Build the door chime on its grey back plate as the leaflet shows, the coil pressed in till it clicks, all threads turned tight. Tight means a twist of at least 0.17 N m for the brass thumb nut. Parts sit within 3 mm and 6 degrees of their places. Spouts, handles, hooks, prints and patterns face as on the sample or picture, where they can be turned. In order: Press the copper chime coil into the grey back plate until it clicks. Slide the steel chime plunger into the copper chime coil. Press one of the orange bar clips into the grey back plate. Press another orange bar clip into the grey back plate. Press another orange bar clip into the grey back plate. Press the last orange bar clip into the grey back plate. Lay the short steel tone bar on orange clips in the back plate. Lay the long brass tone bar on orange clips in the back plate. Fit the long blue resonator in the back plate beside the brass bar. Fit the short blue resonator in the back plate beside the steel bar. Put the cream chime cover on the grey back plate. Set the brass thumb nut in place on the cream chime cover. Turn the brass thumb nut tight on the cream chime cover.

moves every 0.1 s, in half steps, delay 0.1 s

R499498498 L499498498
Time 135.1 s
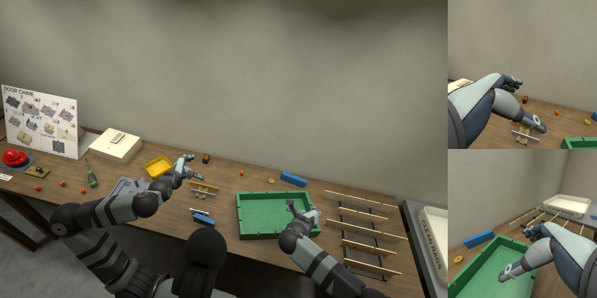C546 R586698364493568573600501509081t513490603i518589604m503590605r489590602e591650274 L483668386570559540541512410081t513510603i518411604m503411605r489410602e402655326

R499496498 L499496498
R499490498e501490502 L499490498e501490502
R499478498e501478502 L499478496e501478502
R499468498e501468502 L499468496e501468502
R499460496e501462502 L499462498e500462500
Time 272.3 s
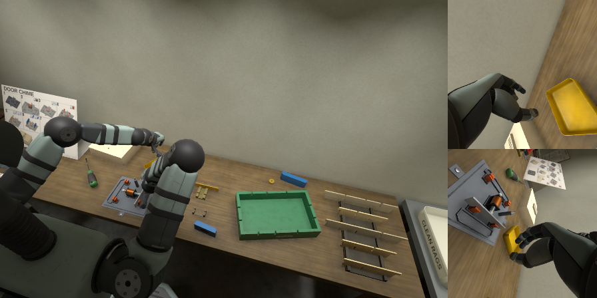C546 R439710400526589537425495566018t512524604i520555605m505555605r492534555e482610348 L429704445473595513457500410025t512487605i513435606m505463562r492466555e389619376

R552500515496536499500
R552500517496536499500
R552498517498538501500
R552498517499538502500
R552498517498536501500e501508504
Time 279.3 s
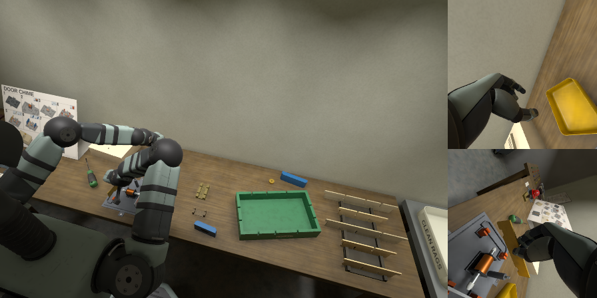C546 R397713399505592538405493530000t512535604i519546605m505544606r491536547e467620357 L428704445473595513457500410025t512487605i513435606m505463562r492466555e389619375

R479546508501488502500
R490544503501494502500
R498538499
R499520498
hold
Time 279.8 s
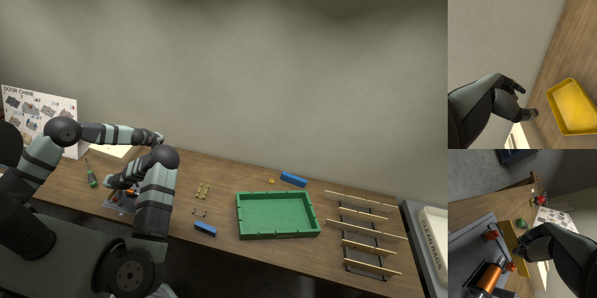C546 R393724401501592538403492522000t512535604i519546605m505544606r491536547e463630362 L428704445473595513457500410025t512487605i513435606m505463562r492466555e389619375

R499498496
hold
Rt500516493
hold
hold
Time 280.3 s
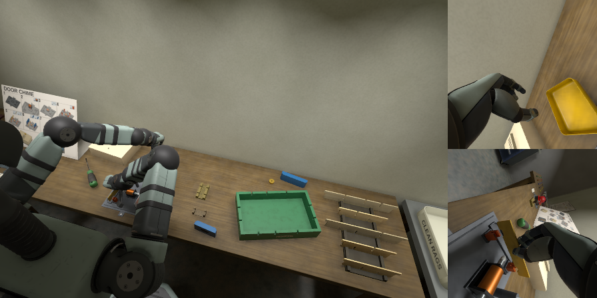C546 R393725401501592538403492522000t512535604i519546605m505544606r491536547e463631362 L428704445473595513457500410025t512487605i513435606m505463562r492466555e389619375

hold
L499498496
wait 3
R499504498503492495500
R499510498506488492500
R499512498505490495500
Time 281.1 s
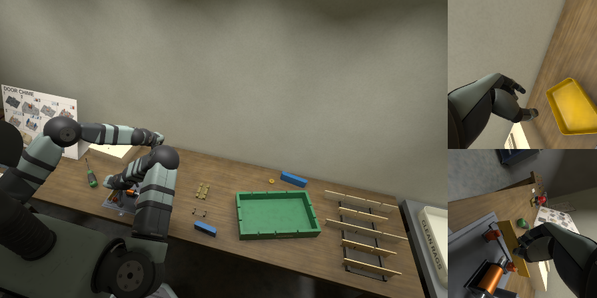C546 R393725401502592539402493520000t512535604i519545605m505544606r491536547e462631362 L428704445473595513457500410025t512487605i513435606m505463562r492466555e389619375

R499512498
R501512498
R501510498
R501506498
hold
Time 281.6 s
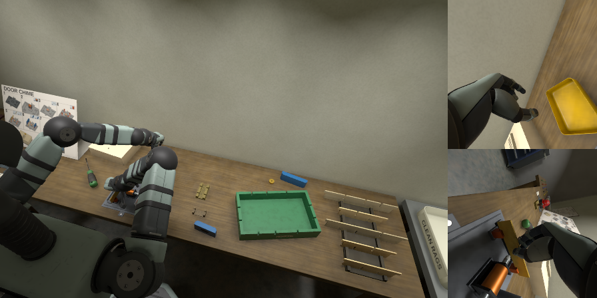C546 R393728401502591541401495515000t512535604i519545605m505544606r491536547e461633363 L428704445473595513457500410025t512487605i513435606m505463562r492466555e389619375

hold
hold
hold
R499504498t501519492i498490495m499490494
R499510498t502523489i498488494m499488493
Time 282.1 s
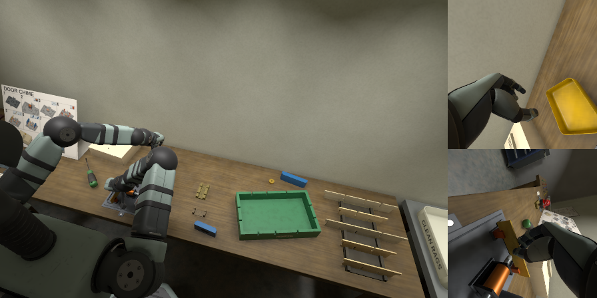C546 R393729401502591541401495515000t512535604i519545605m505544606r491536547e461633363 L428704445473595513457500410025t512487605i513435606m505463562r492466555e389619375

R502512499
R502516499t502524489
R501518496m498488493
R502520491499498498500
hold
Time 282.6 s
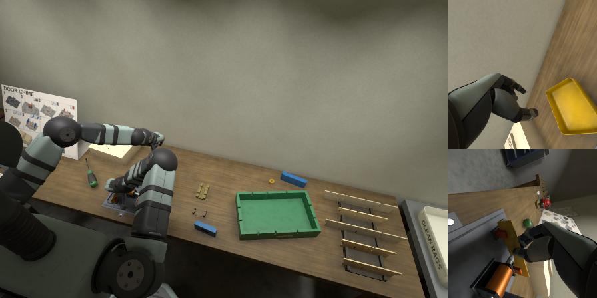C546 R393731401501591542401494516000t512534604i521544605m506544605r491536547e461635363 L428704445473595514457500410025t512487605i513435606m505463562r492466555e389619375

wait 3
Rt505524488m502489494
hold
hold
R501510498t502513496i498494498m502493497
R501504498t500500501i500500501m501500500
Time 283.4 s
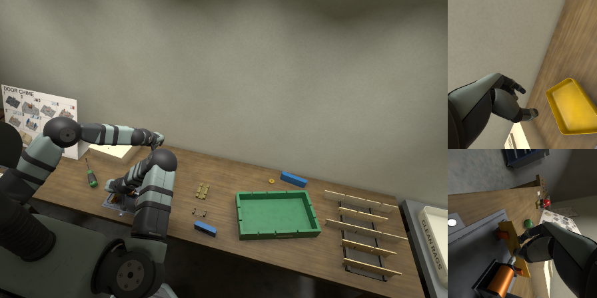C546 R393731401501591542401495515000t511534604i521544604m501544605r491536547e461636363 L428704445473595514457500410025t512487605i513435606m505463562r492466555e389619375

R499504498t500499500i500501500m500501500
hold
Rt500500499i500501499m500501500
R501502498t500499500i500502500m500502500
Rt500496500i500504500m500504500
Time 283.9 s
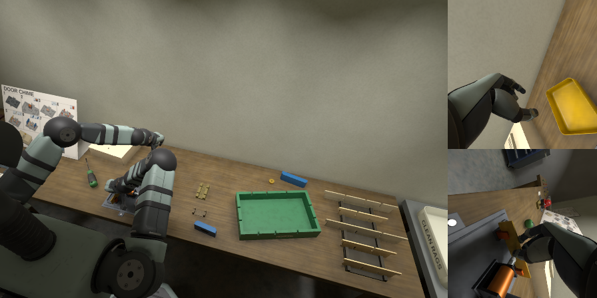C546 R392731401502591541401495515001t510532605i521546605m501545605r491536547e460635363 L428704445473595513457500410025t512487605i513435606m505463562r492466555e389619375

R499498498i500504500
R499488498t501495500
R499476498i501500500e510490497
R499468498t501499500i500499500m501501500r500499503
R501468498i499500500m502501500r500499504
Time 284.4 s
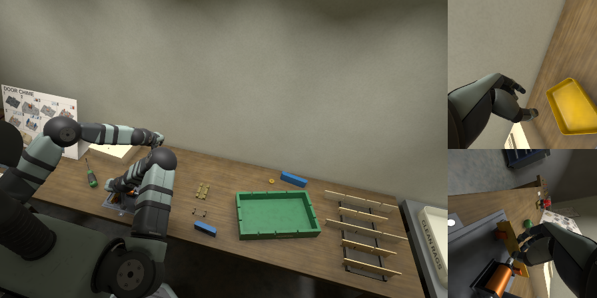C546 R392729401502591541401496515010t511527604i521550605m501549605r491536547e461634363 L428704445473595513457500410025t512487605i513435606m505463562r492466555e389619375

R501480498t501501500m503501500r500500505
R499492498i499501501r501499505
Rm502501500r501499504
Rt501500500r500499503
hold
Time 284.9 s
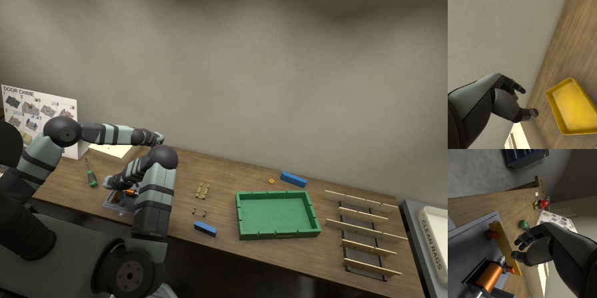C546 R393725401502591541401496515010t512528604i520551605m505550605r492534553e462631362 L428704445473595513457500410025t512487605i513435606m505463562r492466555e389619375

Rr500500501
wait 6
R499498498488502501500t500501500m500499500
R499498496478506502500
R499496496471508501500
R497496497468506502500
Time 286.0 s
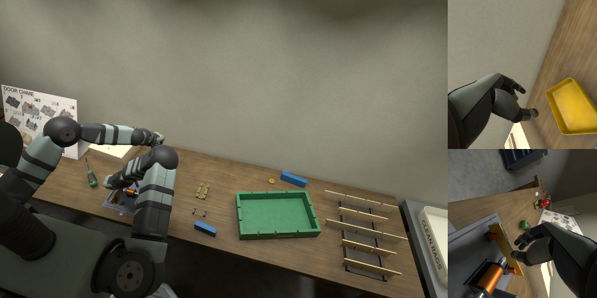C546 R393725400502594534402496517009t513528604i520550606m505550605r492534555e462631362 L428704445473595513457500410025t512487605i513435606m505463562r492466555e389619375

R499498496467506500500
R499498496468506502500
R499498496471506501500
R499498496480504501500
R499500496490502501500
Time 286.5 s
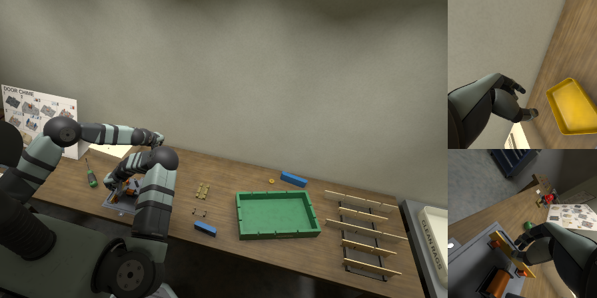C546 R392725399502600505403500524009t513529604i520550606m505550605r492534555e462633362 L428704445473595513457500410025t512487605i513435606m505463562r492466555e389619375

hold
hold
R499500498500500500500
R499506498
R499514498
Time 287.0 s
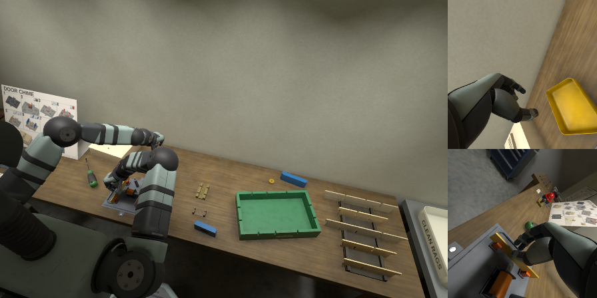C546 R392726399501600500403501524009t513529604i520550606m505550605r492534555e462634363 L428704445473595513457500410025t512487605i513435606m505463562r492466555e389619375

R499520498
R501520498
R501518498
R499516498
R499514496
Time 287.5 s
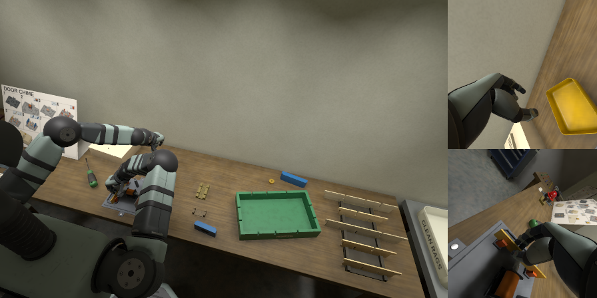C546 R392731399501600500403501524009t513529604i520550606m505550605r492534555e461638364 L428704445473595513457500410025t512487605i513435606m505463562r492466555e389619375

R498510494
R498506492
R499502490
R499498488
R497498490
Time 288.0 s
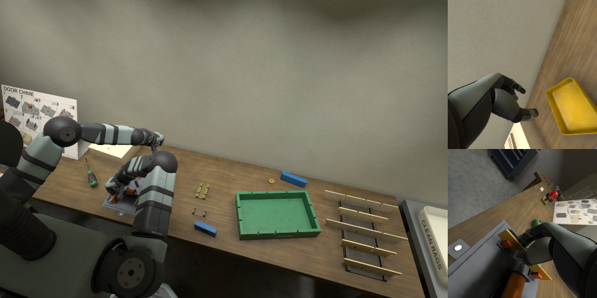C546 R392733397501600500403501524009t513529604i520550606m505550605r492534555e461639364 L428704445473595513457500410025t512487605i513435606m505463562r492466555e389619375

R497498490
R497498490
R500498492
hold
Ri500499499
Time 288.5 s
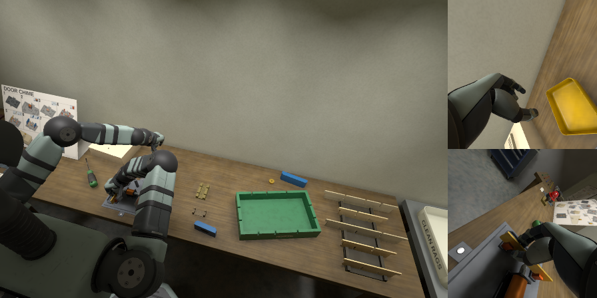C546 R391732396501600501403501525009t513529604i520551606m505550605r492534555e461638364 L428704445473595513457500410025t512487605i513435606m505463562r492466555e389619375

hold
R500498500
R502496508
R503490510i501499500
R504482507
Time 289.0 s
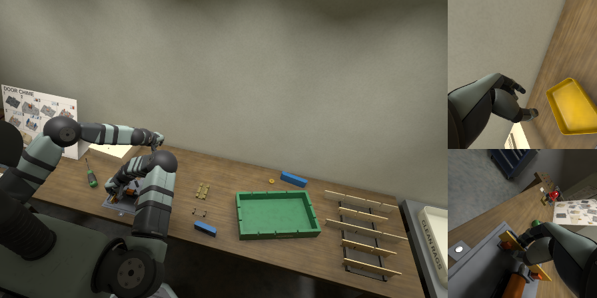C546 R392732397501600500403501524009t513529604i520550605m505550605r492534555e461638364 L428704445473595514457501410025t512487605i513435606m505463562r492466555e389619375

R501472504
R500466500
R499464498i499500500e509482496
R499468498e510490497
R501482498e506494498
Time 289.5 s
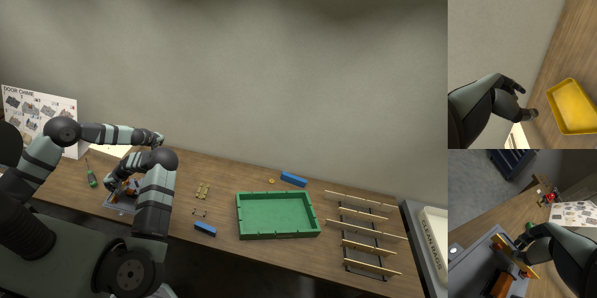C546 R392724398501600501403501525008t513529604i520550605m505550605r492534555e462634363 L428704445473595513457500410025t512487605i513435606m505463562r492466555e389619375

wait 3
R499498498
hold
hold
R497500490t500504500i500497500m500497500 L474494505
R495502483t500505500i500496500m500495500 L447488512
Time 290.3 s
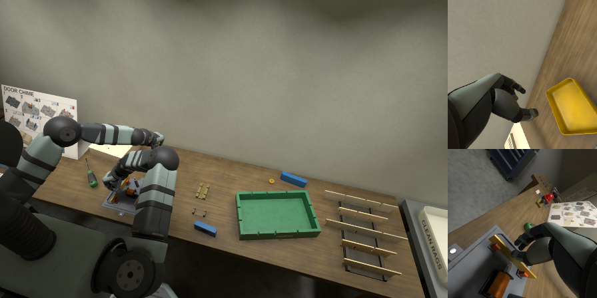C546 R392723398501600500403501525008t513529605i520550605m505550605r492534555e462632362 L428704445473595513457500410025t512487605i513435606m505463562r492466555e389619375

R494504479t500505500i500496500 L426484518
R494504479t500505500i500495500m500495500 L420484519
R495504481t500504500i500495500m500496500 L434486515
R497504482t500504498i500498499m500498499 L456490507501500502500
R501506487t502518493i498492497m499492496r500500499 L480494503
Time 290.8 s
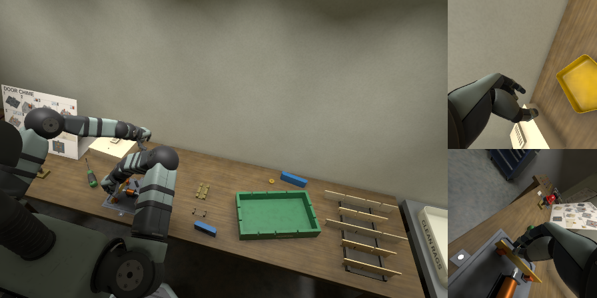C546 R391724394501600501403501525000t513535605i520544606m505544605r492534555e462632362 L411701449473595513457500410025t512487605i513435606m505463562r492466555e377613378

R502508493t502523489i497490495m499489494r500500497 L496496499
R501512496t501513495i499494498m500493497
R499514496t500502500i500498500m501499500
R499514496t501500500i501499500r500500498
R499516496t500501499m499500500r500500498
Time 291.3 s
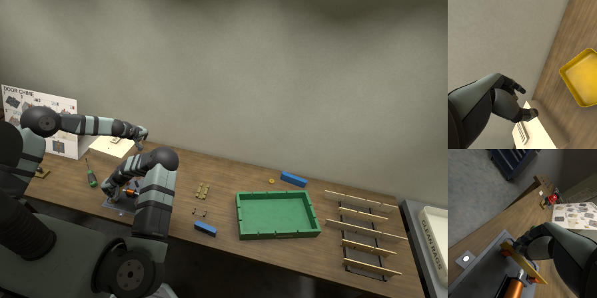C546 R390727392501600501403501525000t513539604i520544606m505541604r492534552e462634363 L409700450472595513457500410025t512487605i513435606m505463562r492466555e376612378

R501520496t500506497i499497498m499499500r500501499
R503524495i499496498m500499500
R503524497t500507498r500500501
R503524497498500499500
Rm500500501r500499502
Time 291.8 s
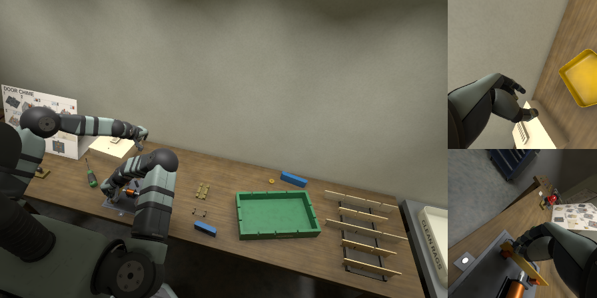C546 R390728392500600502403500524000t513538603i521543605m505539603r492535551e462635363 L409700449472595514457500410025t512487605i513435606m505463562r492466555e376612378

hold
Rr500500501
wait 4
L497500503
hold
hold
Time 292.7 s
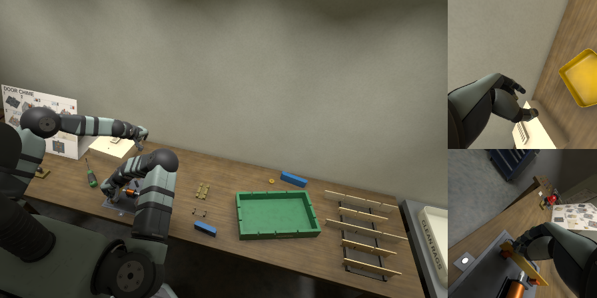C546 R390728392500600501403500524000t513539603i521544605m505539603r492534553e462635363 L409700450472595514457500410025t512487605i513435606m505463562r492466555e376613378

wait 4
R503514497
R503504497
R503492497
R503478497
R501468496t500506498i498496499m500498499
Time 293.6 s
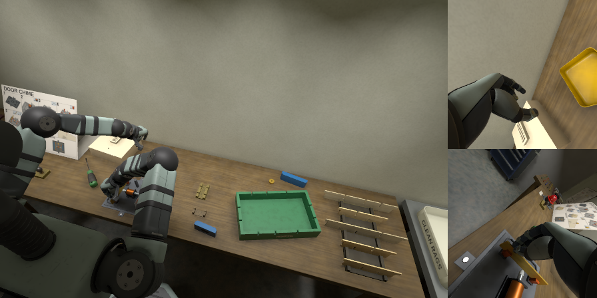C546 R390727392501600500403501525000t513538604i521544605m505541605r492534553e462634363 L409700450472595513457500410025t512487605i513435606m505463562r492466555e376613378

R501468496t500508497i498495498
R501480496t500509497m500496498
Rt501510496i498494498r500500499
Rt501511496i498494498
Rt501511495i498493497m500495497
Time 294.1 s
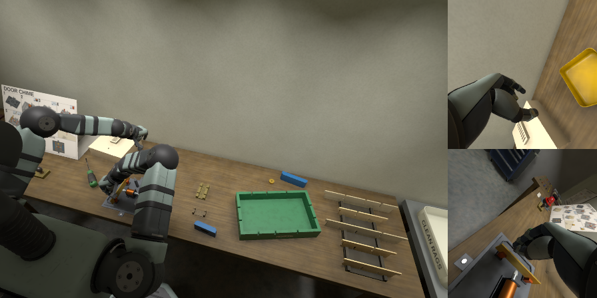C546 R390722392501600500403501525000t513539604i520544606m505541605r492534552e463629361 L409700450472595513457500410025t512487605i513435606m505463562r492466555e376612378

Rt500507497i499494498m500497498r500500498
Rt499501500i499497499m500499500
Rt499501499i500498499m499500500r500501499
Rt499501499
Rm499500500r500500501
L499500498
hold
Rt500502499
hold
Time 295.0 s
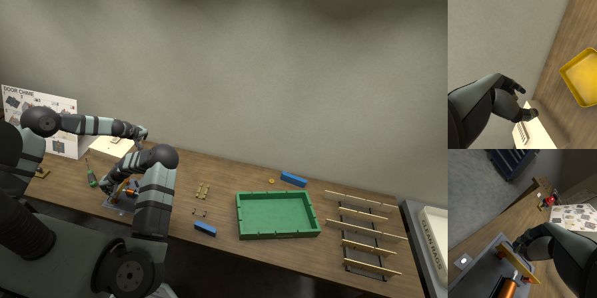C546 R390722392501600500403501525000t513538603i521544605m504541605r492534551e463630361 L409700450472595513457500410025t512487605i513435606m505463562r492466555e376612378

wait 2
R506472498i499498500
R516444500500504500500t500495501i500504501m500506501r500500501
R548440502500512500500t499482501i500516501m500517501r500500503e548460479
R579456502500518500500t499473501i501519500m501527501r500500504e572468475 L503498495502502499500
R600476504500522500500i500516499m501521500e582478472 L514498490503510495500
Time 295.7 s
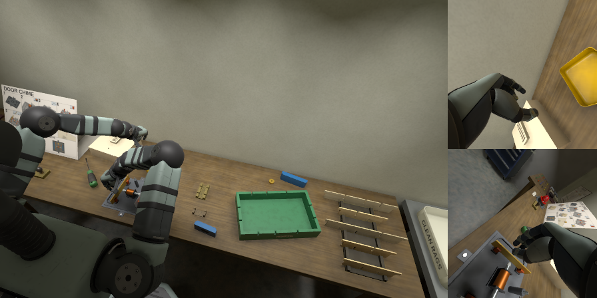C546 R397712393501600500405501530009t513529604i521552606m504551606r492534553e468623359 L408700450472595513457500410025t512487605i513435606m505463562r492466555e376612378

R609492506500524500500i499513499m501513499 L523500486506520492500
R609500506500526500500 L526502483508528490500
R607500505500526500500i499504500 L526502483510532489500
R607498507500526500500 L526502483509532487500
R607498507499524498500 L528502482509530487500
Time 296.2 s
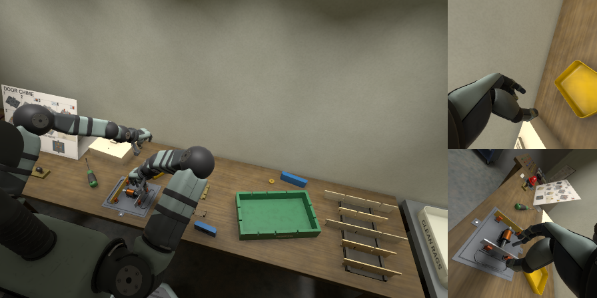C546 R425710394500600500414500551045t512511604i520568605m505568605r492534555e489619350 L415701447484596524438509422025t512487605i513435606m505463562r492466555e371611378

R607498507499524498500 L528504482507530488500
R607498507500526500500e562508454 L528504482507532488500
R607496505500526500500e561510451 L527504485507532488500
R609494506500526500500 L527502485507530486500e472526520
R607492507499524498500 L526502483505530486500
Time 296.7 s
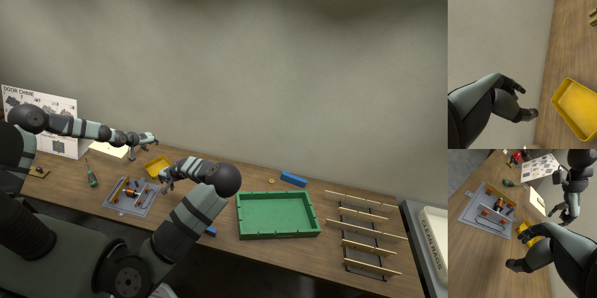C546 R454709396500600500428500570045t512510604i520568605m505569605r492534555e506619337 L424702443503595532420522443025t512487605i513435606m505463562r492466555e365613381

R607492507499524498500 L527502485505532486500
R605490505500526500500 L525504485505532486500
R607488507502526499500 L525504485505530486500
R607488507501526498500 L521504486505526488500
R605488505499524498500 L516502490504520491500
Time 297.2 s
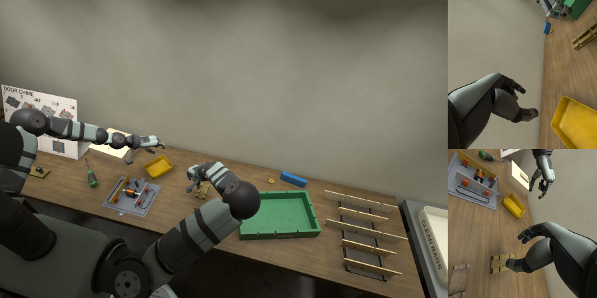C546 R483707398500600501446500584045t512510604i520568605m505569605r492534555e517620324 L432704440524592532411534469025t512487605i513435606m505463562r492466555e360620385

R605488505500524500500 L507500494
R605488505500526500500e518516475 L501500496499504498500
R601488506500526500500e514514482
R592488505499522498500e510512489 L498498499
R569490502499516498500e505508497
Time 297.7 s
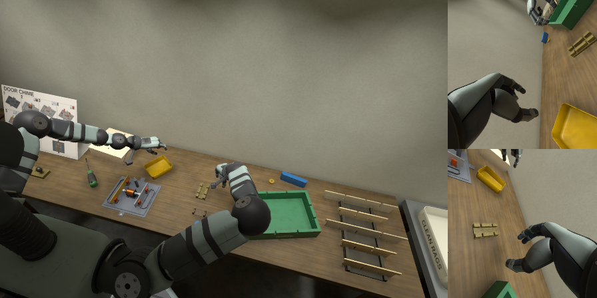C546 R511705400500600500467500594045t512510604i520568605m505569605r492534555e522623315 L435704439529591531410537475025t512487605i513435606m505463562r492466555e359623386

R546494502500512500500
R521496501
hold
hold
hold
hold
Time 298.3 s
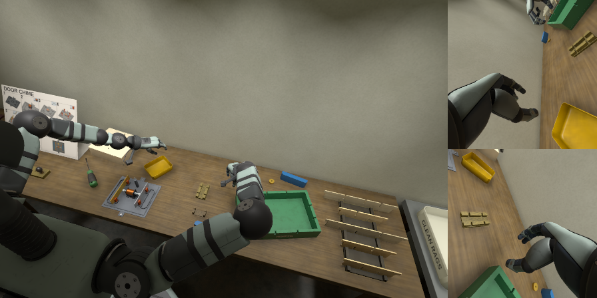C546 R520704400500600500473500596045t512510604i520568605m505569605r492534555e523624314 L434704439529591531410537475025t512487605i513435606m505463562r492466555e359623386

hold
hold
R496498499 L499498496
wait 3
B500499500
B501495500
B502489500
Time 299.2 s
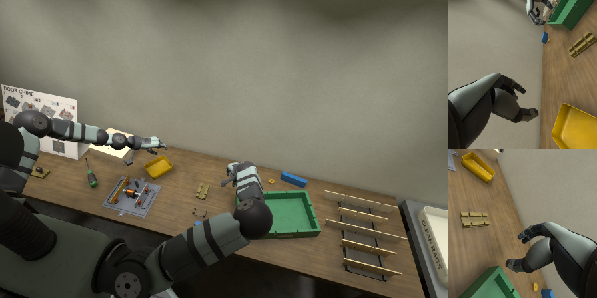C546 R520704400500600500473500596045t512510604i520568605m505569605r492534555e523624314 L435704438529591531410537475025t512487605i513435606m505463562r492466555e359623386

B503483500
R503500497 B504478500
B505472500
B506467500
B507462500
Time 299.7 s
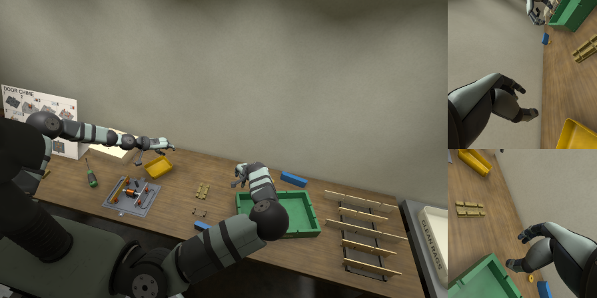C546 R533703399500600500473500596045t512510604i520568605m505569605r492534555e537624313 L448704437529591531410537475025t512487605i513435606m505463562r492466555e373623385

B508458500
B508453500
B509450501
B510446501
B510442500
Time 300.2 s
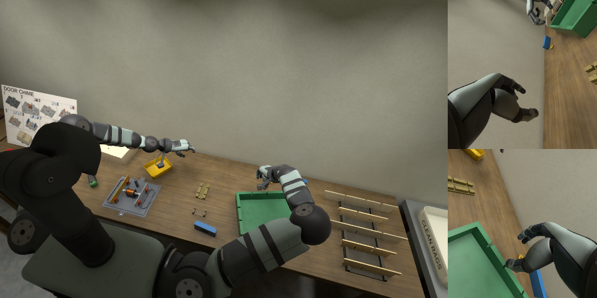C546 R555703398500600500473500596045t512510604i520568605m505569605r492534555e557624311 L470704436529591531410537475025t512487605i513435606m505463562r492466555e392623384

B510440500
B511438500
B512435500
L498498499 B512434500
B512433500
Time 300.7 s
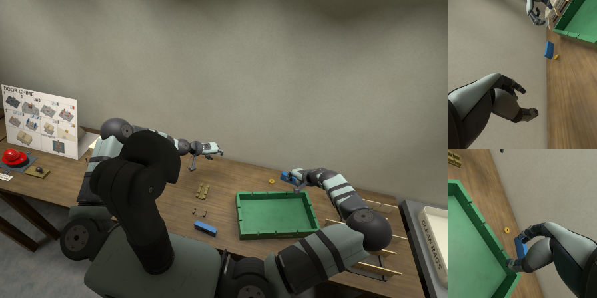C546 R589703395500600500473500596045t512510604i520568605m505569605r492534555e589624309 L504704433529591531410537475025t512487605i513435606m505463562r492466555e425623381

B511434500
B511433500
B512434501
B512435501
B511437500
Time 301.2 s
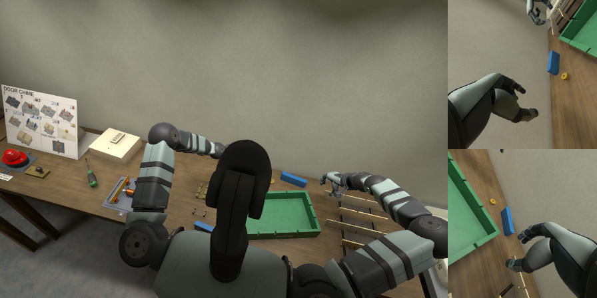C546 R629704392500600500473500596045t512510604i520568605m505569605r492534555e632624305 L543704430529591531410537475025t512487605i513435606m505463562r492466555e468623377

B511439500
B511442500
B510445500
B509449500
B508452500
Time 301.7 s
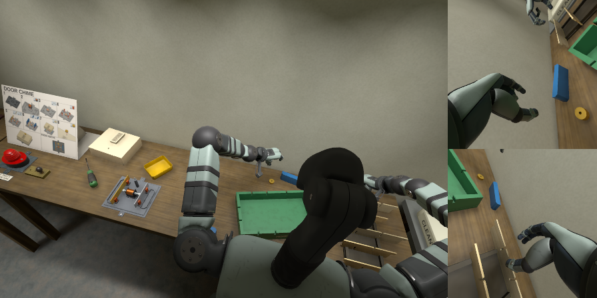C546 R657704390500600500473500596045t512510604i520568605m505569605r492534555e658624303 L572704428528591531410537475025t512487605i513435606m505463562r492466555e493623375

B508456500
B507461500
B506465501
B505470501
B504476500
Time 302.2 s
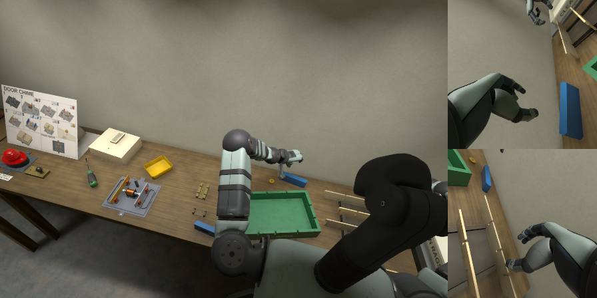C546 R679704388500600500473500596045t512510604i520568605m505569605r492534555e681624301 L593704426528591531410537475025t512487605i513435606m505463562r492466555e516623373

B503482499
B502487500
B502493500
hold
hold
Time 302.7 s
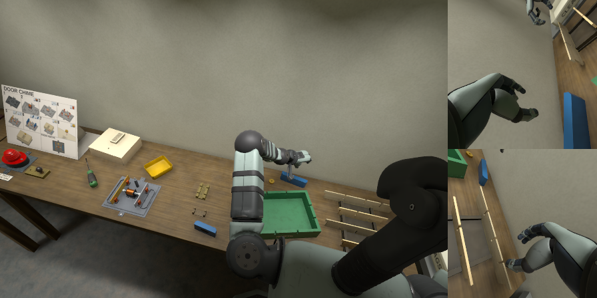C546 R686704387500600500473500596045t512510604i520568605m505569605r492534555e690624301 L601704425528591531410537475025t512487605i513435606m505463562r492466555e525623373

hold
hold
hold
hold
hold
